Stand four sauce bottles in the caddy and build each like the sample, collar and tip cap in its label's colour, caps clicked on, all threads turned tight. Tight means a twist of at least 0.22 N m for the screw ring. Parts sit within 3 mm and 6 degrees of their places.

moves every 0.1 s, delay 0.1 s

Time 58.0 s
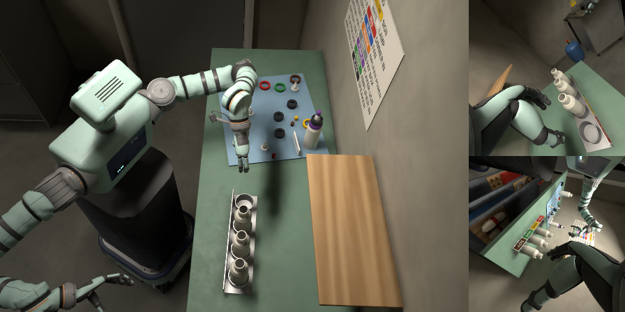C557 R424768307576553462544500590081t513490603i518589604m503590605e317761327 L508758416501600499480501598052t513494604i520429605m505428605e508748507

L502514553502505501500
L502515552502503501500e465499552
L502516550501501501500e462497546
L502515546e466507538
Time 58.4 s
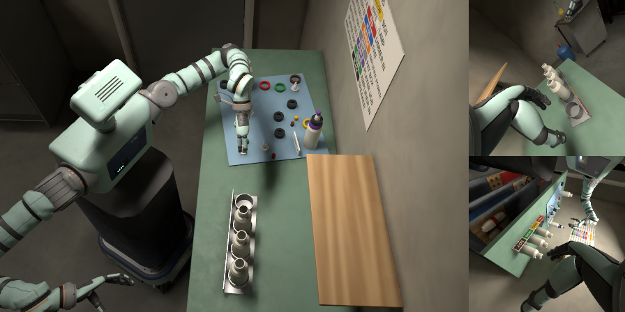C557 R424768307576553462544500590081t513490603i518589604m503590605e317761327 L509765441500600498487502599052t513494605i520429605m505428605e493747531

L502515546e474527527
L504515549502497501500e475539523
L504516552502495500500e473540519
L504515553502493500500e469536519
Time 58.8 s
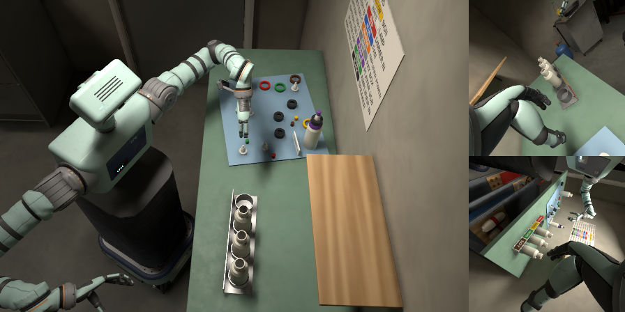C557 R424768307576553462544500590081t513490603i518589604m503590605e317761327 L511771458500600498485502599052t513494605i520429605m505428605e481764542

L504514553502491501500e469530515
L504512552502490501500e469525513
L505511552502488500500
L505511553502486501500
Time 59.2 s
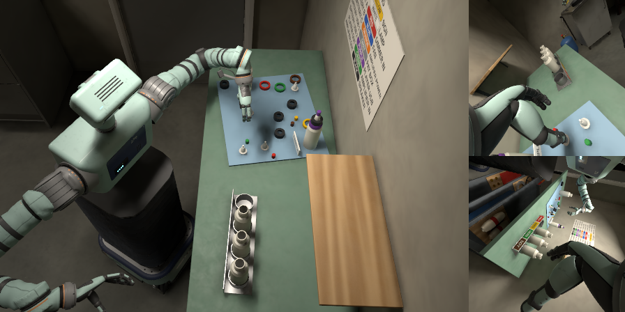C557 R424768307576553462544500590081t513490603i518589604m503590605e318761327 L513777484501600498470502595052t513494605i520429605m505428605e467777548

L505509553502484501500
L504507553502483500500e472511506
L503505551502482500500e476510504
L503504548501481501500e479506504
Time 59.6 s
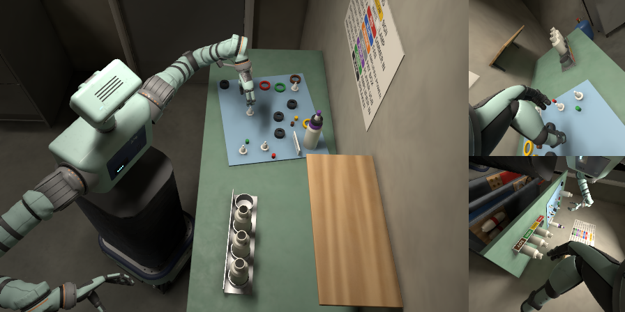C557 R424768307576553462544500590081t513490603i518589604m503590605e317761327 L515780504501600499451501587052t513494605i520429605m505428605e454782551

L503502546501481501500e481503504
L502500543501481501500e484502503
L501499540501481501500
L501498539501481500500
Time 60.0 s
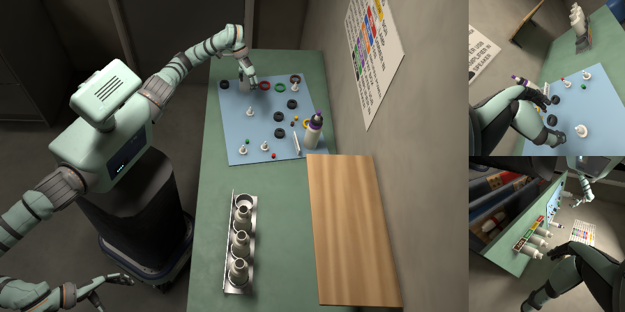C557 R424768307576553462544500590081t513490603i518589604m503590605e318761327 L517781523500600499429501570052t513494605i520429605m505428605e447784553

L500497537501482500500
L499496535501481501500
L499495534501481501500e493500501
L499495533501481500500
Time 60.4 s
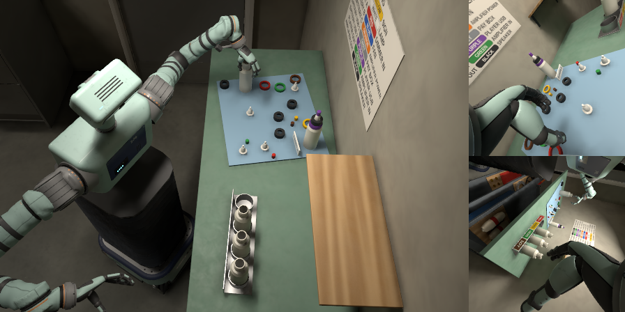C557 R424768307576553462544500590081t513490603i518589604m503590605e318761327 L518779541500600499411500545052t513494605i520429605m505428605e443783554

L498495531501481500500
L497495530501481500500
L497496526501483500500
L497499521500486500500
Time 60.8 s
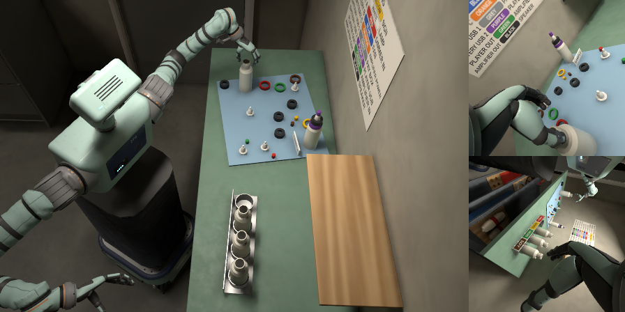C557 R424768307576553462544500590081t513490603i518589604m503590605e318761327 L517778552500600500403500523052t513494605i520429605m505428605e441781555

L497500513500490500500
L498500506
hold
hold
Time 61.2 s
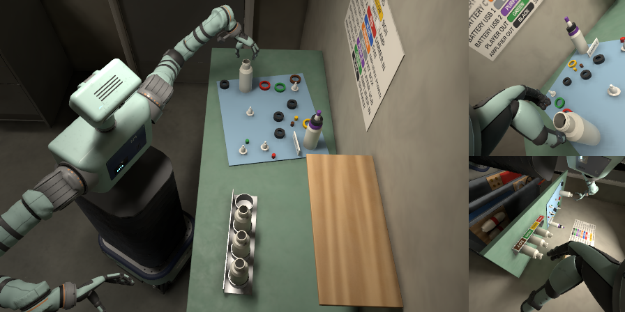C557 R424768307576553462544500590081t513490603i518589604m503590605e318761327 L517778557500600500401500512052t513494605i520429605m505428605e440781555

L500500500
L500506499
L501513499e502512495
L501518499e502516493
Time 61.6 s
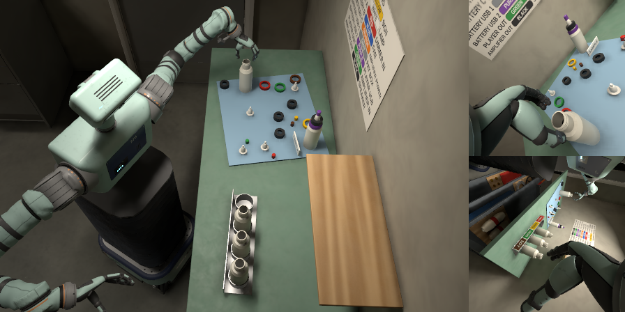C557 R424768307576553462544500590081t513490603i518589604m503590605e318761327 L517781556500600500401500512052t513494605i520429605m505428605e440784554

L500521499501500501500e500518492
L500518500
L500512500500500500500
L499505500
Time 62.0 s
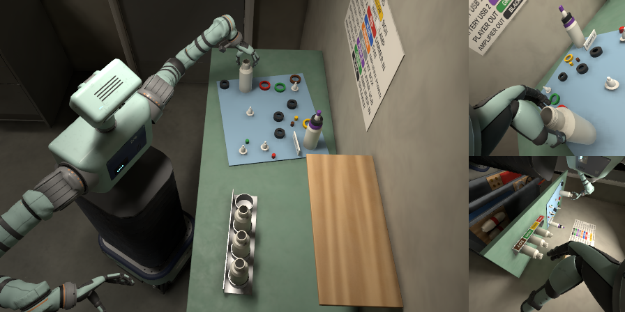C557 R424768307576553462544500590081t513490603i518589604m503590605e318761327 L518789556499600501401499512052t513494605i520429605m505428605e440791551

hold
hold
Lt500497500i500503500m500503500
Lt500494500i500505500m500505500
Lm500505500
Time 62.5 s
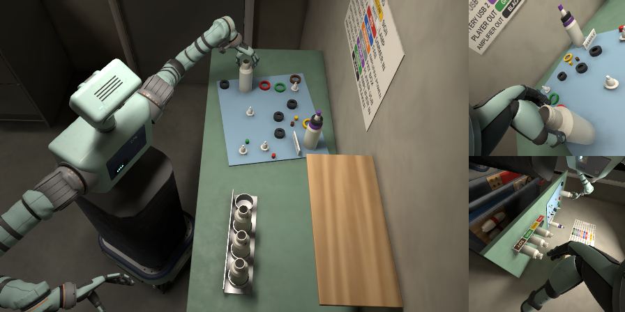C557 R424768307576553462544500590081t513490603i518589604m503590605e318761327 L517790556500600501401499512048t513491605i520431605m505431605e439791550

Lt500495500i500505500m500505500
Lt500496500i500505500m500505500
Lt500496500i500505500m500505500
Lt500496500i500505500m500505500
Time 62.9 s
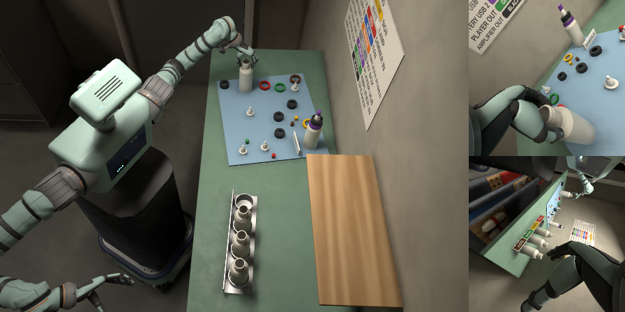C557 R424768307576553462544500590081t513490603i518589604m503590605e318761327 L517790556500600501401499512036t513486605i520437606m505437605e439791550

Lt500496500i500506500m500505500
Lt500496500i500506500m500505500
Lt500499500i500506500m500501500
Lt500495499i499503499m500502499
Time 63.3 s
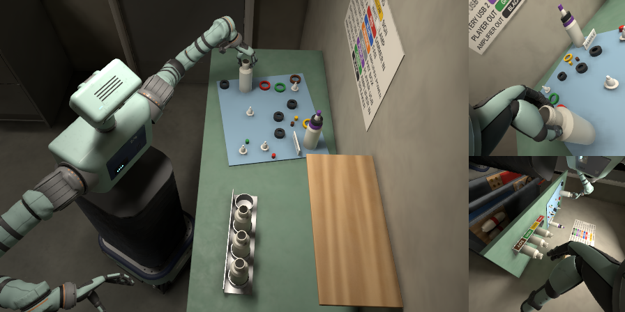C557 R424768307576553462544500590081t513490603i518589604m503590605e318761327 L517790556500600501401499512030t513484605i520443606m505441606e439791550

Lt501484496i499506498m500507497
Lt502475493i498510497m500511496
Lt502481495i499509497m500509497
Lt502481495i499510497m499510497
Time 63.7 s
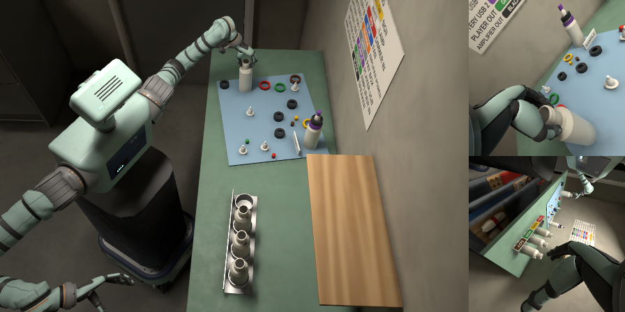C557 R424768307576553462544500590081t513490603i518589604m503590605e318761327 L517790556500600501401499512027t513482604i520443605m506441605e439791550

hold
L499497500500501500500
L500489500500505500500
L503481500499509499500
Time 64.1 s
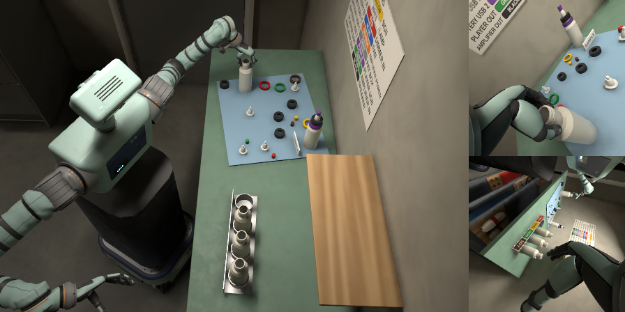C557 R424768307576553462544500590081t513490603i518589604m503590605e318761327 L518788556499600501401499515027t513482604i520443605m505442605e440790551

L507478497499513499500t502479494
L511478493500516500500t502478494i498511497m500510496
L514479489500517500500t502475493i498512497m500512496e522481504
L515481485500517500500t502473491i498514496m500513495e523482502
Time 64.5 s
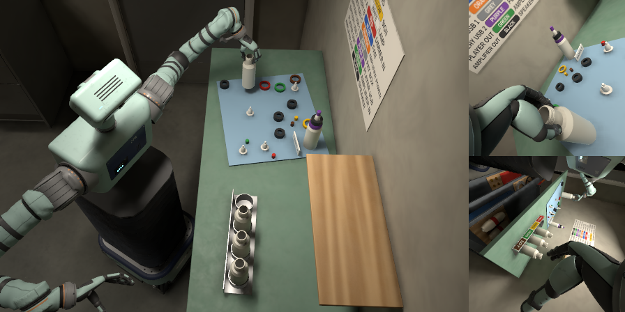C557 R424768307576553462544500590081t513490603i518589604m503590605e318761327 L522779553500600500407500537026t513482604i520443605m505442605e447781554

L515483481500517500500e521483501
L514484478500518499500e519484500
L512485475500518499500e519487498
L511486472500517500500
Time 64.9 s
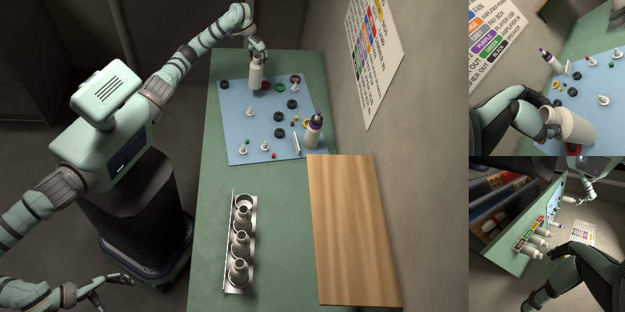C557 R425768307576553462545500590081t513490603i518589604m503590605e318761327 L530772542500600500423500564026t512481604i521443605m505442605e456774554

L510488469500517500500
L509489466500517499500
L508490462499517499500
L506491459499518500500
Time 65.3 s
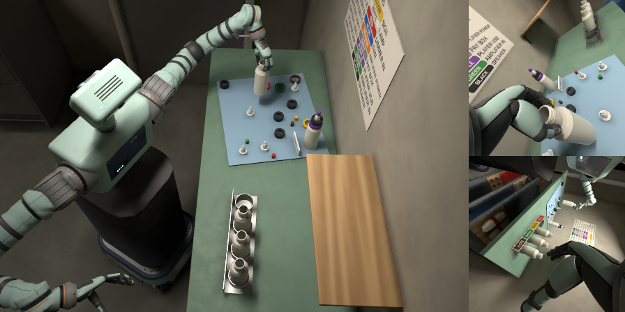C557 R425768307576553462545500590081t513490603i518589604m503590605e318761327 L533769528500600500440500580026t512481604i521443605m505442605e464768552

L504492455499517500500
L503492451499516500500
L501493449500515499500e521490490
L500494448499514499500e520493489
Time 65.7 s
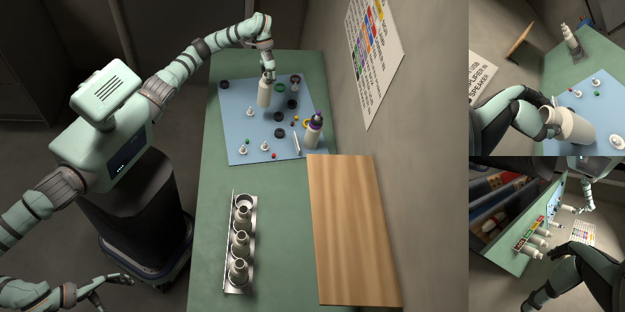C557 R425768307576553462545500590081t513490603i518589604m503590605e317761327 L535766504500600501464499593026t512481604i521443605m505442605e472762548

L498495448499512500500
L496496448499509500500
L495497448499507499500
L494497449499505499500
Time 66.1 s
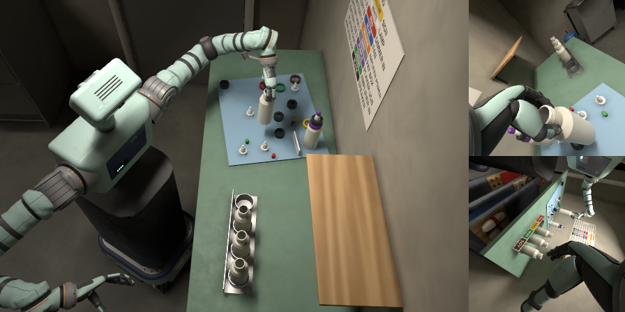C557 R425768307576553462545500590081t513490603i518589604m503590605e317761327 L534765483500600501476499597026t512481604i521443605m505442605e480755544

L492497448498503500500
L491498448
L491498452499499499500
L491498458499498499500e510475486
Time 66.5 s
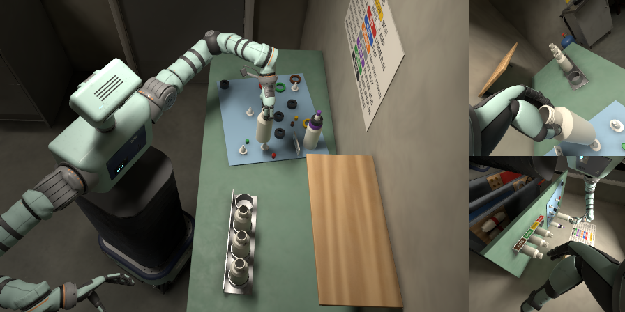C557 R425768307576553462545500590081t513490603i518589604m503590605e317761327 L531765461500600502478498598026t512481604i521443605m505442605e485741538

L490498458498496499500e520502483
L489499453498493500500
L488499449498491500500
L486499447498490499500
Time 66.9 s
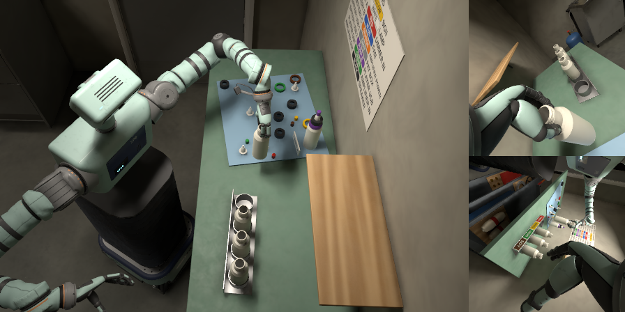C557 R425768307576553462545500590081t513490603i518589604m503590605e317761327 L526765441499600501469499595026t512481604i521443605m505442605e496744528

L483499448499488499500
L481499449499485499500t504474491
L481501451498483499500
L481504455498483499500
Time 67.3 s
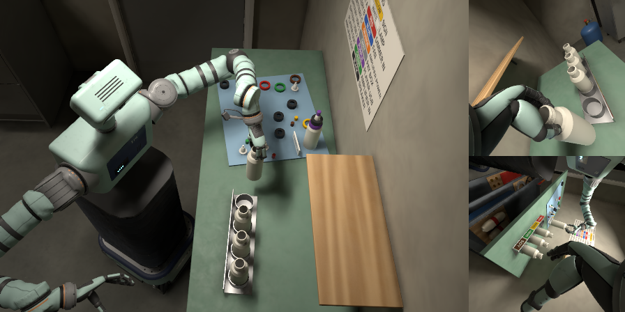C557 R424768307576553462545500590081t513490603i518589604m503590605e317761327 L519766419500600501449499586026t513481604i521443605m505442605e508746509

L482509461499483499500
L484515468499482499500
L488518478498484500500
L494517490499488500500
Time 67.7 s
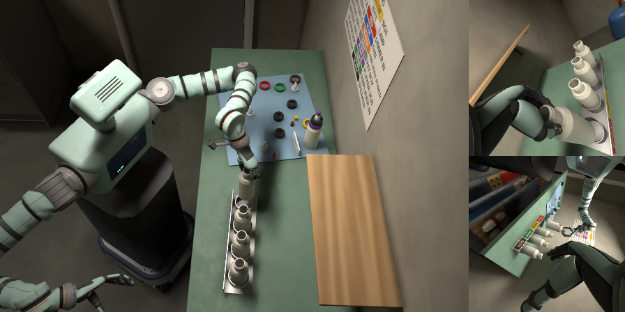C557 R424768306576553462545500590081t513490603i518589604m503590605e317761327 L513773405500600501429499570026t514481604i521443605m505442605e513745492

L497512498499493499500
L498505501
hold
hold
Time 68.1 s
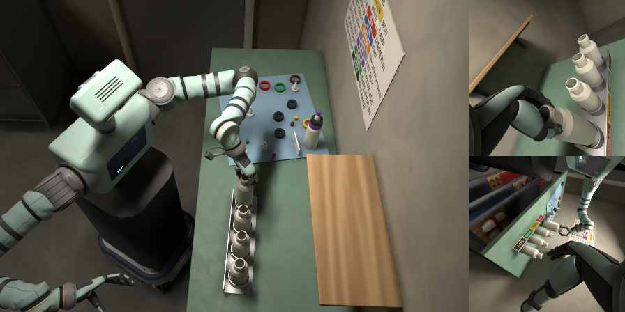C557 R424768307576553462544500590081t513490603i518589604m503590605e317761327 L512776404501600500424501565026t514481604i521443605m505442605e513746491

hold
hold
L499500501
L499502501
L499503501
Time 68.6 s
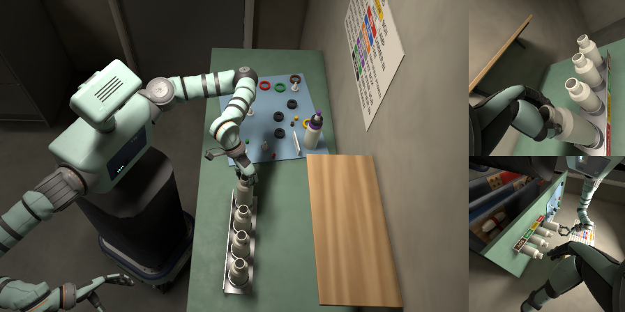C557 R424768306576553462544500590081t513490603i518589604m503590605e317761327 L512778403501600500424500566026t514481604i521443605m505442605e513747490

L499503501e501508499
L500504501t501474491i497515495
L500504501
L499504502
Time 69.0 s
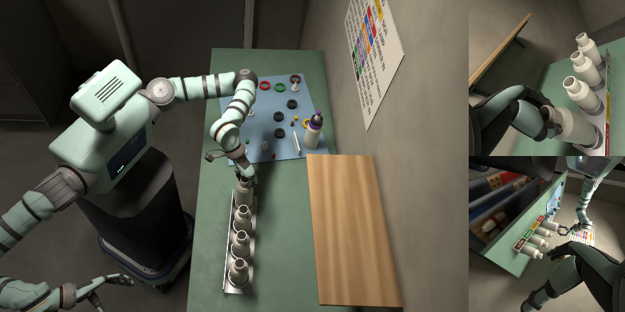C557 R424768306576553462544500590081t513490603i518589604m503590605e317761327 L512780403501600500424501566026t513481604i520443605m505442605e513749490

L499504502
L500504502t501479494i498512497m501510497
L500504501500500501500t501482495i498510497m501509497
L499504501
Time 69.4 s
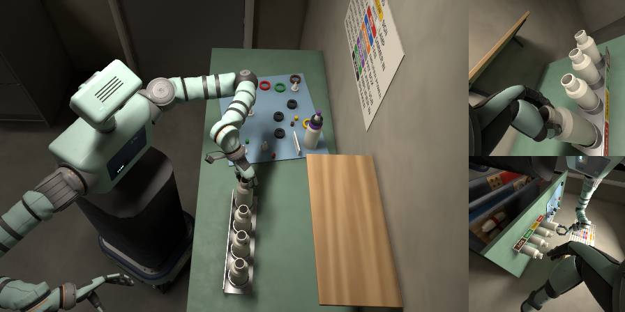C557 R424768307576553462544500590081t513490603i518589604m503590605e317761327 L512782403500600500424500566026t513481604i520443606m506442605e513751491

L499504501
L499504502
L500504502
L500504501
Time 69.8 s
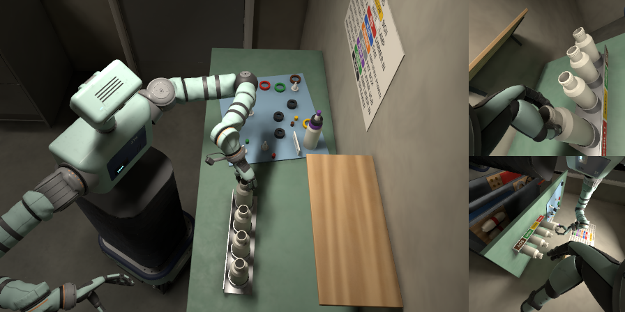C557 R424768306576553462544500590081t513490603i518589604m503590605e317761327 L512785404500600500424500565027t513482604i519443605m506442605e513752491

L499504501
L499504501
L499504501
L499504502
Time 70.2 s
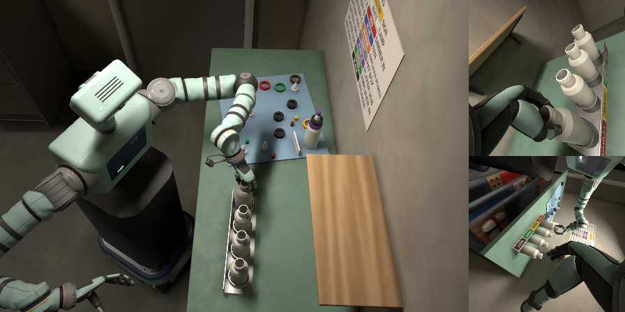C557 R424768306576553462544500590081t513490603i518589604m503590605e317761327 L512787403500600500424500565027t513482604i519443605m506442605e513754491

L500504502
L500504501
L499503501
L499502501
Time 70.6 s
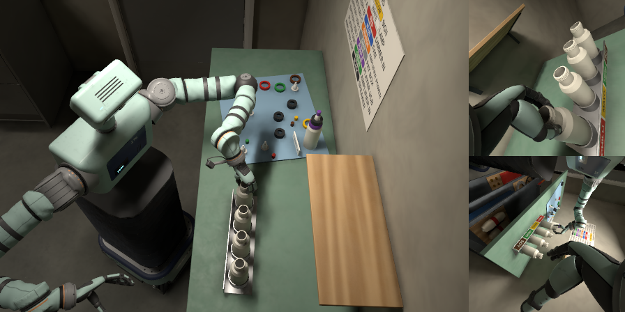C557 R424768307576553462544500590081t513490603i518589604m503590605e317761327 L512789404500600500424500565027t513482604i519443605m506442605e513755491

L500502501
L500502501
hold
L499500502t501478494i499511497m499510497
Lt502475492i499513496m499511496
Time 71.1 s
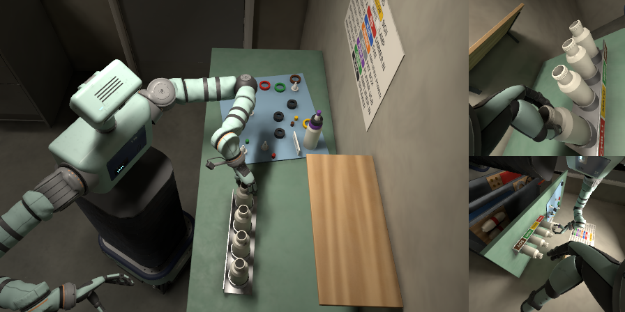C557 R424768306576553462544500590081t513490603i518589604m503590605e317761327 L512790403500600500424500565026t512481604i521444605m505442605e513756491

Lt502473491i499514495m499513495
L500499501
Li498513496
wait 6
Lt503475492m500512496
Lt501487497i499506498m500506498
Lt500501500i500499500m499500500
L499500501m500499500
Lt500501500i500499500m500498500
Lt500501500i500498500m500498500
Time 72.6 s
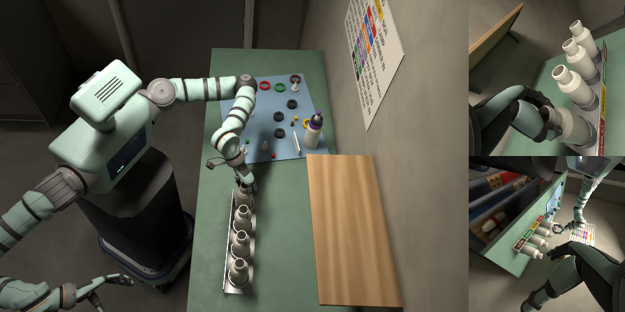C557 R424768306576553462544500590081t513490603i518589604m503590605e317761327 L512790403500600500424500565030t512484604i521442605m505440605e513756491

Lt500503500i500497500m500497500
Lt500508500i500490500m500492500
Lt500511500i499486500m500487500
Lt500514500i499483500m500484500
